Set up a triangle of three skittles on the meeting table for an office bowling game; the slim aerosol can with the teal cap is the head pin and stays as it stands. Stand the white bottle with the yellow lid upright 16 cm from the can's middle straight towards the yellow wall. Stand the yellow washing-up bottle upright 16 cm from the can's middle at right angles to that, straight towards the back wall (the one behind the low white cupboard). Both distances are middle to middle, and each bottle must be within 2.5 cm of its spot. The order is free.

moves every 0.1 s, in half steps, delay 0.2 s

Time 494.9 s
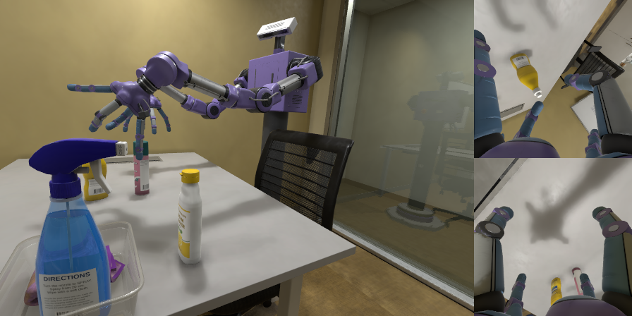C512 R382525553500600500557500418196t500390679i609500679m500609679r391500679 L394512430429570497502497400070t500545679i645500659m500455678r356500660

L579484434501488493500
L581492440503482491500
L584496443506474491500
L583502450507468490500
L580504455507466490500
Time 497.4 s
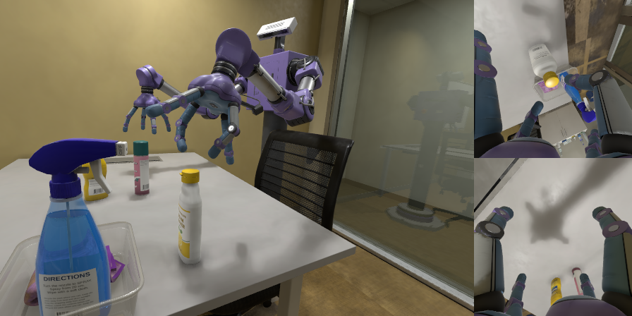C512 R382525553500600500557500418196t500390679i609500679m500609679r391500679 L474517379475589462584500445070t500545679i644500659m500455678r356500659

L497512497
L494526494
L490540490
L489546486
L489544486t500497500i502500498m500501500r498500498
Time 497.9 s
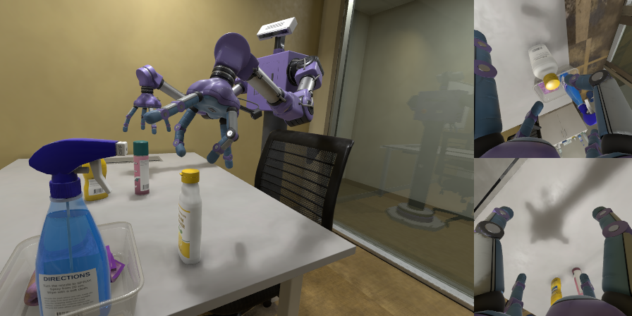C512 R382525553500600500557500418196t500390679i609500679m500609679r391500679 L473522378475589462584500445070t500545679i644500659m500455678r356500659

L491538489t500495500m500504500
L494532492t500495500
L497522494t500495500m500504500
L497514497t500495500m500504500
L499508499t500495500m500504500
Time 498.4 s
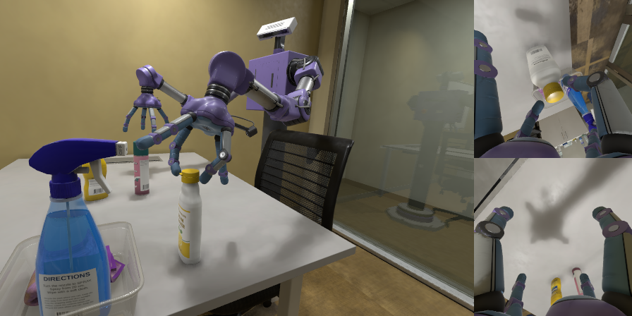C512 R382525553500600500557500418196t500390679i609500679m500609679r391500679 L471532375475589462584500445060t500539679i643500660m500459678r357500660

Lt500495500m500504500
Lt500495500m500504500
Lt500495500m500504500
Lt500495500m500504500
Lt500495500m500504500
